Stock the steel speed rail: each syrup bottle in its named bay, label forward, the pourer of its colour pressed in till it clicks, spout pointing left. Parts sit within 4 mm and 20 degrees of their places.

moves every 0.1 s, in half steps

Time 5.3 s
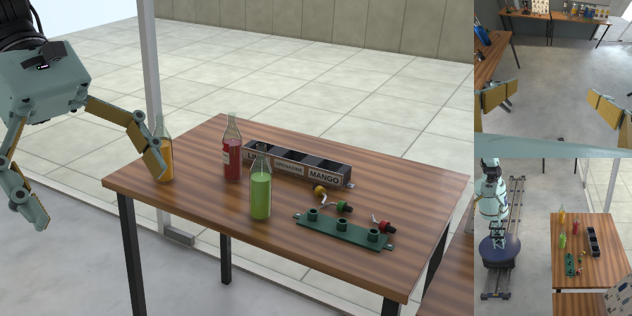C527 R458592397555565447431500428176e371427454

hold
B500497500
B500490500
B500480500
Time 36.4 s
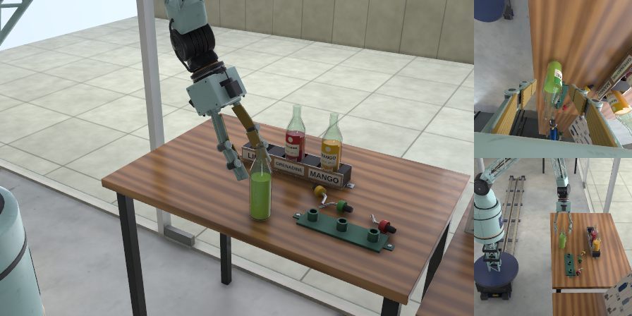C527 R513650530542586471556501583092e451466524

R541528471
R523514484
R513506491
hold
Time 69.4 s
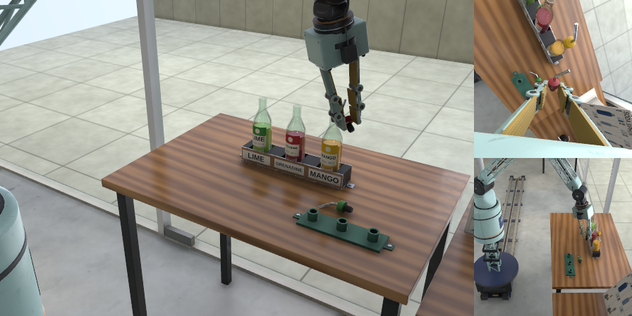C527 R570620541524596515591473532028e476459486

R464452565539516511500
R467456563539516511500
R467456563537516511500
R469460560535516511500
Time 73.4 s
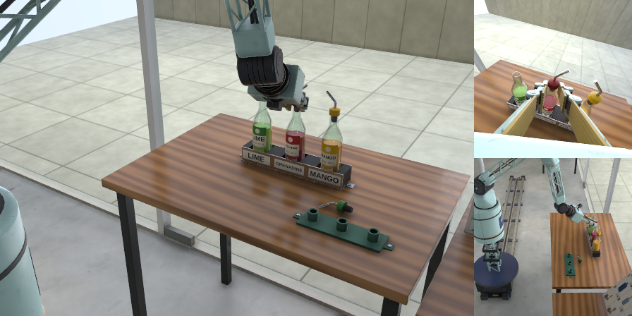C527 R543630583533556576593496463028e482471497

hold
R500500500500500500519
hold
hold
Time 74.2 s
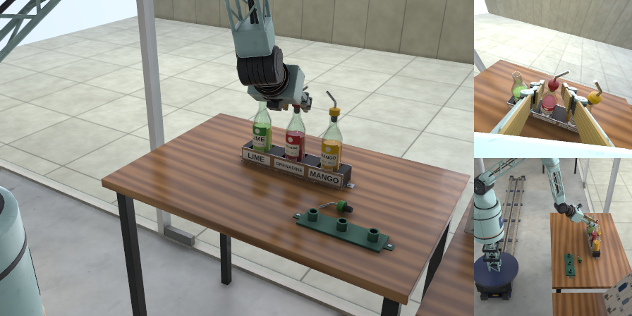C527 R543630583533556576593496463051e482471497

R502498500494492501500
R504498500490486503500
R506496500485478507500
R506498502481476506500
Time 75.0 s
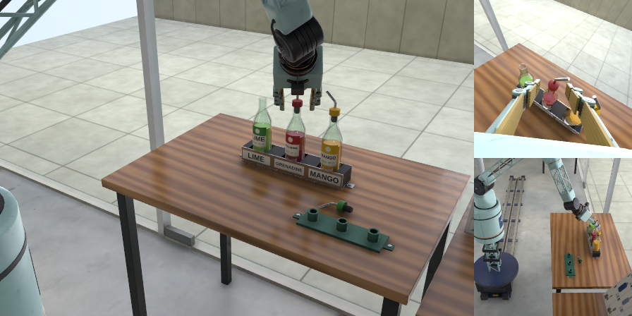C527 R545629584508573568600497492072e482468493

R504498504480476502500
R504498504480476500500
R504498504480476500500
R502500504478474500500
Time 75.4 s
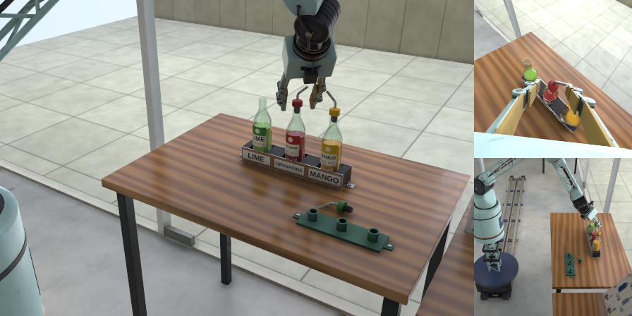C527 R545628585496582557599498510072e483470494

R501498506476472498500
R503500506474470496500
R501500506474468494500
R500500506475468492500
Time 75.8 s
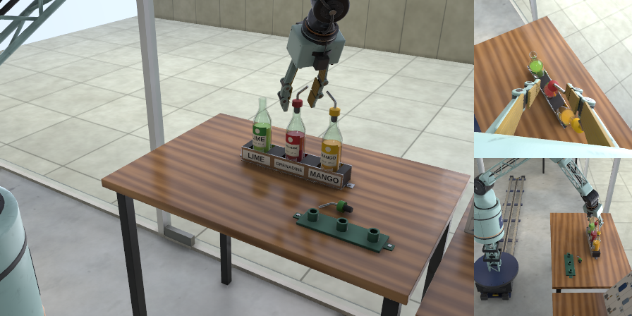C527 R546628586488591540595498532072e482474500

R500500506475468492500
R500498506475468490500
R499502508477468488500
R495502508477470488492
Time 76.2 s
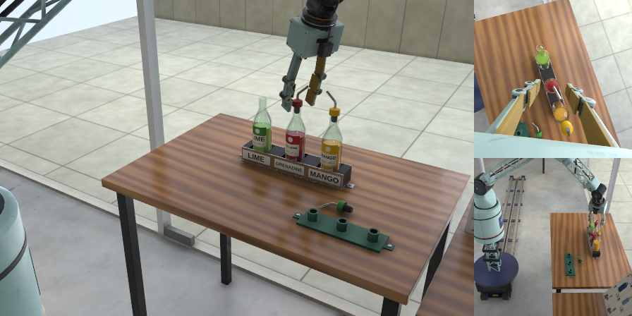C527 R546628587488597522585499553072e481478508

R495502508477470486500
R495502508477468484500
R494500505479468484500
R494502503481472484484
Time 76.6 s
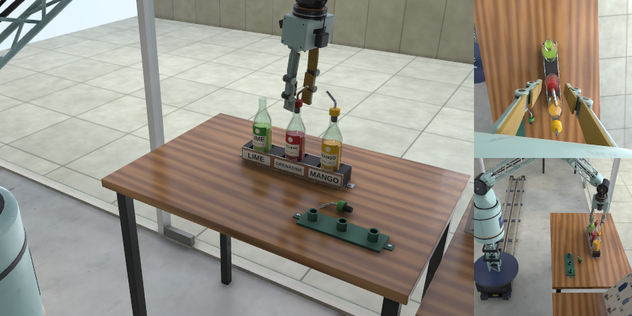C527 R546628588495600505571500571061e476480516

R496502504487480487500
R496502504493488491500
hold
R498500500498498500500
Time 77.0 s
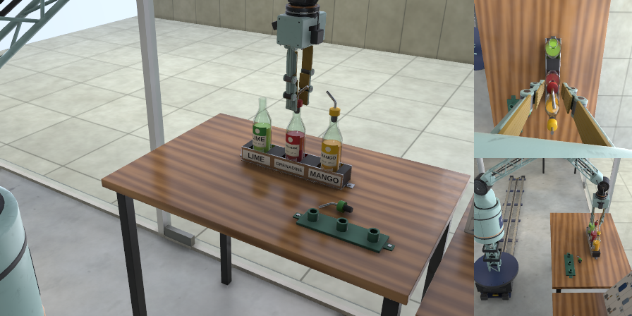C527 R545628589500600501565500576048e473480519

hold
R498500500500500500472
hold
hold
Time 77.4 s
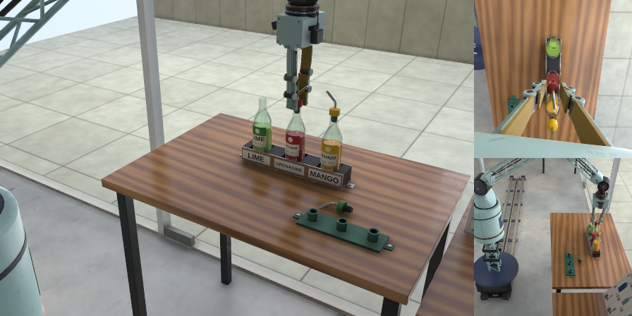C527 R545628589500600500565500576032e473480519

hold
hold
hold
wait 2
R500502500500478500500
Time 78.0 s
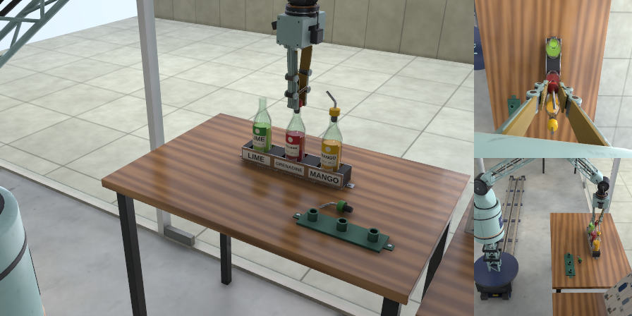C527 R545628589500600500564500577028e473480519

R500502500500452500500
R500502500500434500500
R500502500500424500500
R500502500500418500500
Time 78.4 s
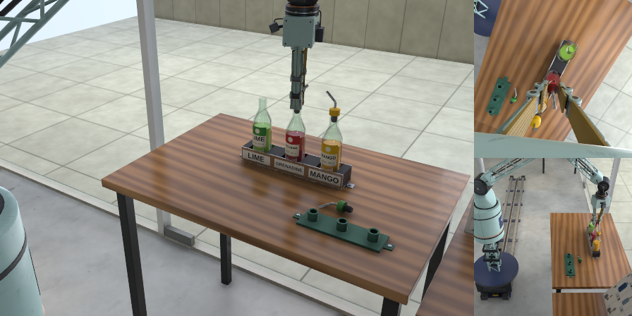C527 R545628589500600500518500598028e473480520

R500502500500418500500
R500502500500418500500
R500502500500418500500
R500502500500416500500
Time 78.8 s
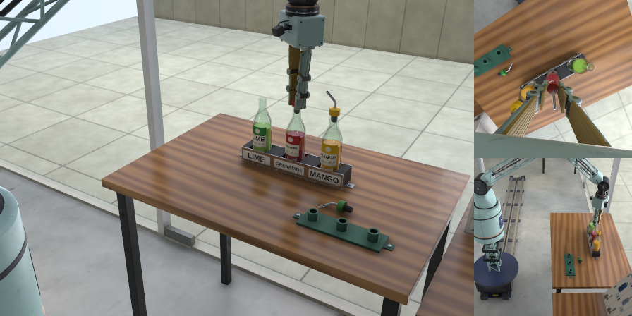C527 R545628589500600500459500591028e473480520

R500502500500416500500
R502502500500418500500
R502502500500418500500
R500502500500418500500
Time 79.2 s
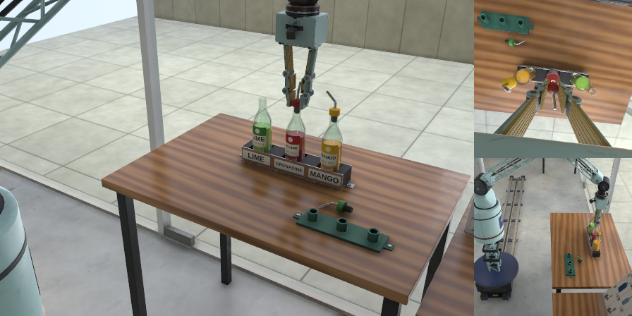C527 R545628589500600500414500550028e473481520

R500502500500418498500
R500502502500418498500
R500502500500418500500
R500502500500418500500
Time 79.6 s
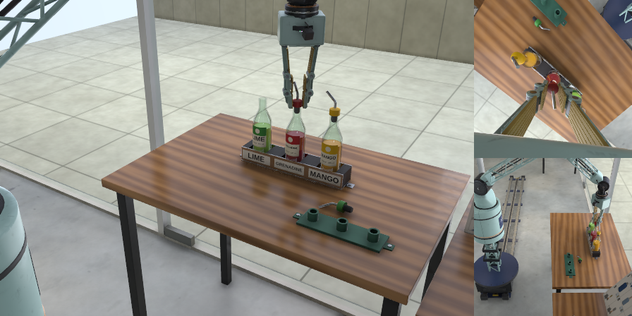C527 R545628589500600500400500492028e473480520

R500502500500418500500
R500502500500420500500
R500502500500430500500
R500504500500448500500
